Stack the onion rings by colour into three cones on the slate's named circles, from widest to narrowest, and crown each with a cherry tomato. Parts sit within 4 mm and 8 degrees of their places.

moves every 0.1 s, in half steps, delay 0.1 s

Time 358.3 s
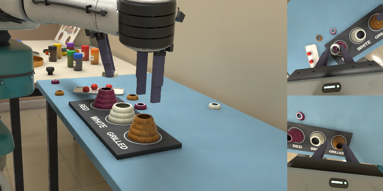C517 R508563456500600500548500412064e502509383 L479562510525597500498501400048e423512575

R536502441500508500500 L533512407498518499500
R536502441500508500500 L533520407498516499500e543500431
R535504445498506499500 L532526411499516498500
R531502452498506499500 L529530423501518498500
R524502465500506500500 L522532442500516500500
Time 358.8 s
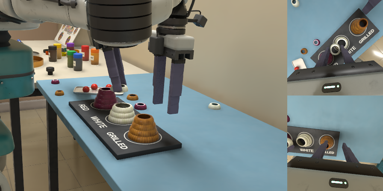C517 R518564440500600500542500409064e493506371 L488567484525597496482500402048e436513555

R514502477500504500500 L514528462498510499500
R507500487 L507520481
L503508495499502498500
hold
L499500502
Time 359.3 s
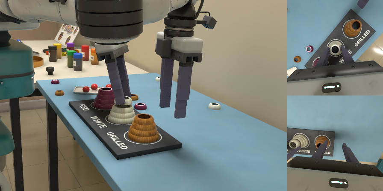C517 R521564435499600500540500408064e490505368 L491573477525597494475500403048e439515547

hold
L498504499
L498508499
L500510500
L500508500
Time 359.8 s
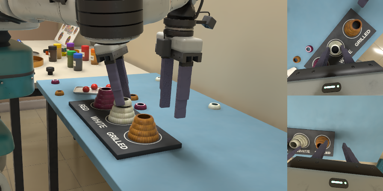C517 R520564435500600500540500408064e490505368 L491574477526596494475500403048e438516548

L500506500
hold
hold
R500502500500502500493 L500500500501500502516
hold
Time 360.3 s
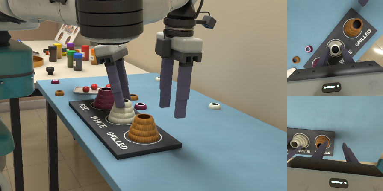C517 R520564435500600500540500408064e490505368 L491575477525597494476500403048e438517548

L500500500500500500500
hold
hold
R499498504500498500500 L500492500
R497498512 L500482500
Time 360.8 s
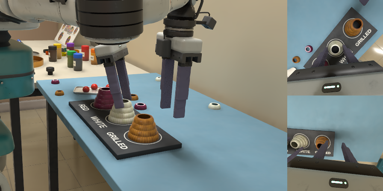C517 R520565435500600500539500408057e490505368 L491575478525597494476500403064e438517547

R495500526500496500500 L494472507500498500500
R492500537500492500500 L488468515499494502500
R489500549500492500500 L476470535501488504500
R487500557500492500500e536506543 L463474552501484504500
R487502559501492498500 L451478568501482504500
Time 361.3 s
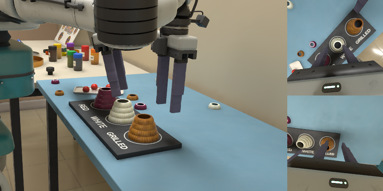C517 R518565445499600500544500410057e495507373 L487567483523597496482500402064e438514551

R489502559501492498500 L442484578502480507500
R487506559500492500500 L440492579502480509500e462496566
R487506559500492500500 L441498582500480508500e456496567
R487508559500492500500 L439502583500482506500
R487510559502492501500 L437508581500482506500
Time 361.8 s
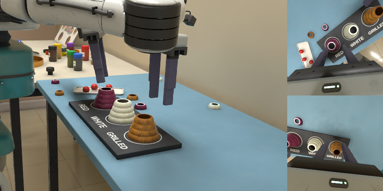C517 R515566461500600499551499414057e504510387 L471564504519598500500500400064e428513569

R487514559502492501500 L439512581500480508500
R487516559500492500500 L441514582500480508500
R489518559500492500500e518508556 L441516582500480508500
R487518559500492500500e515506552 L439518581500480506500
R487520559502492499500 L439520581500482506500
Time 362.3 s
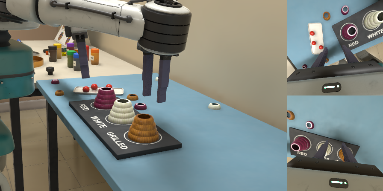C517 R511570478500600499558499418057e510513402 L454568527513599502519500402064e409516586

R489522559502492499500 L439522581500482508500
R487524559500492500500 L440524579498480508500
R487524559500492500500 L442524580498480506500
R487524559500492500500 L439524581498482506500
R489524559500492500500 L439524581498482506500
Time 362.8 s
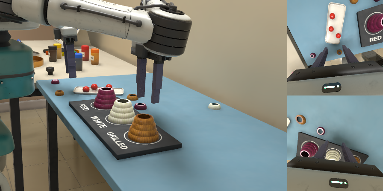C517 R508576492500600499563500423057e513517418 L439573547508600503535500406064e381518597

R487522559502492501500 L439524581498480506500
R487522559502492499500 L441524582498480506500
R488520553501492498500 L445522575498480506500
R490518547500492500500 L452522564498482506500
R493514533502494501500 L465520547498486506500
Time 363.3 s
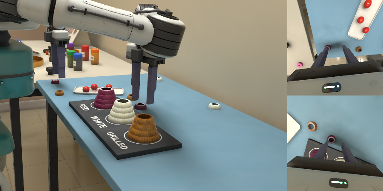C517 R504582509500600499570499428057e512520434 L421581570502600501553500415064e352515597

R496510522 L480516530499490504500
R499506510 L490510514
R499502502500498500500 L497504505502498501500
hold
R500500500
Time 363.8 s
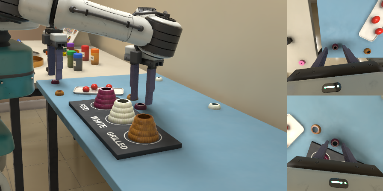C517 R503584513500600500571500430057e511522439 L417584576500600500558500419064e345514596

hold
R500504500
R500508500
R500512500
R498512499
R498512499
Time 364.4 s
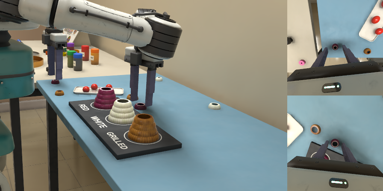C517 R503585513500600500571500430057e510522439 L417584576500600501558501419064e345514596

R500512500
R500512500e501498496
R500510500
hold
R500502500
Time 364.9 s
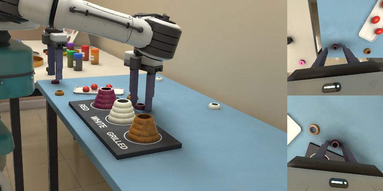C517 R503589513500600500572500430057e510523439 L417584576500600501558501419064e345514596

hold
hold
R500500500501500498481
hold
hold
hold
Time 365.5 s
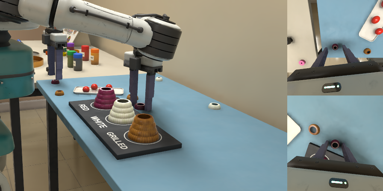C517 R503589513501600500572499430057e510523439 L417584576500600501558501419064e345514596

hold
hold
hold
R500488500
R500470500
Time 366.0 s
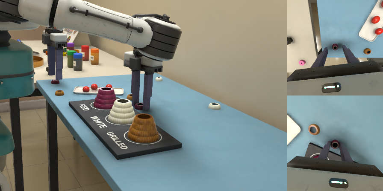C517 R503589513501600500572499430039e510523439 L417584576500600501558501419064e345514596

R500452500
R498444499
R492438498
R485438496
R467442491
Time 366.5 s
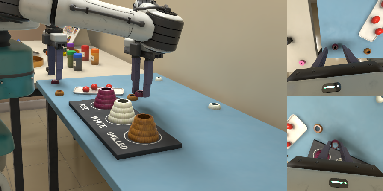C517 R503578513501600500572500430039e511518439 L417584576500600501558501419064e345514596

R449450489
R432466484e503470503
R422484482e503468503
R424502482499500502500e501488504
R432514484 Le498492501
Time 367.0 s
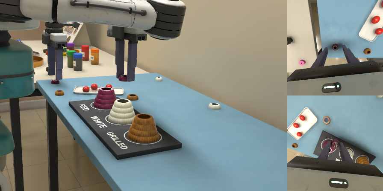C517 R487565510501600500571499430039e512511440 L417584576500600501558501419064e345514596

R449520489
R467524491
R483518495
hold
hold
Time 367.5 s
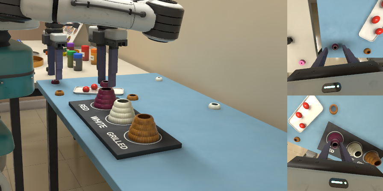C517 R475570507501600500572500430039e512513442 L417584576500600501558501419064e345513596

hold
R500504500
R500508500
R502510499
R502510499
R500508500
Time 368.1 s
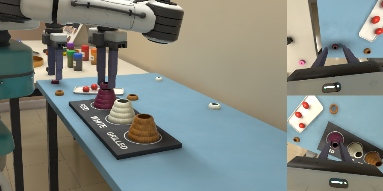C517 R475571507500600500572500430039e511514442 L417584576500600501558501419064e345513596

hold
hold
R500500500500500500518
hold
hold
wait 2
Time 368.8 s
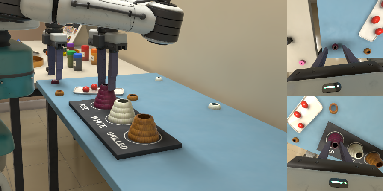C517 R475572507500600500572500430045e511514441 L417584576500600501558501419064e345513596

hold
hold
R500490500
R500478500
R503468505500502500500
R509464515500506500500
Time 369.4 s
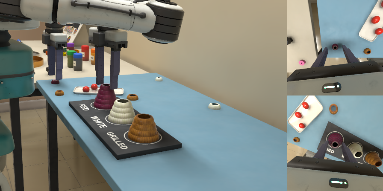C517 R475571507500600500572500430057e512513442 L417584576500600501558501419064e345513596

R519466530500512500500
R530474545500518500500
R539488558500520500500
R543504565502520501500
R546522570502518501500
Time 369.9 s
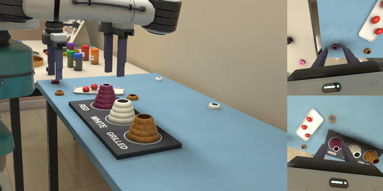C517 R482563516500600500562500422057e510509448 L417584576500600501558501419064e345513596

R546536570500518500500
R543546565501520498500
R537554557502520499500
R529556541502520499500e485516527
R518556525502520499500
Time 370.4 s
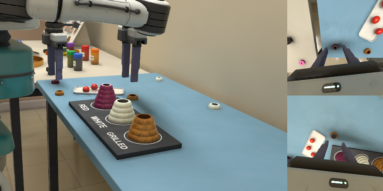C517 R493572534499600500547500411057e505513460 L417584576500600501558501419064e345513596

R509548513502516499500
R503540505501510498500
R499524502
hold
hold
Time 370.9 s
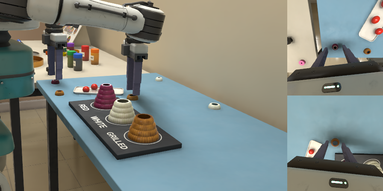C517 R496584538500600500535500406057e502517463 L417584576500600501558501419064e345513596

R501500498
hold
R500504500
R500508500
R501512498
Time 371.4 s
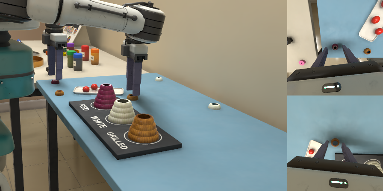C517 R495584538500600500535500406057e503517463 L417584576500600501558501419064e345513596

R501512498
R500510500
R502510501
R500510500
R500510500
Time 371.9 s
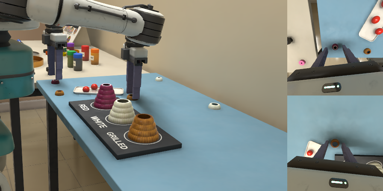C517 R496587537500600500535500406057e502519462 L417584576500600501558501419064e345513596

R500510500
R500508500
hold
hold
R500500500500500500481
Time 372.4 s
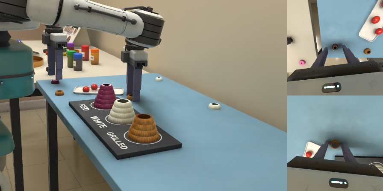C517 R496589537500600500535500406057e502520462 L417584576500600501558501419064e345513596

hold
hold
hold
hold
R500488500
R498474499
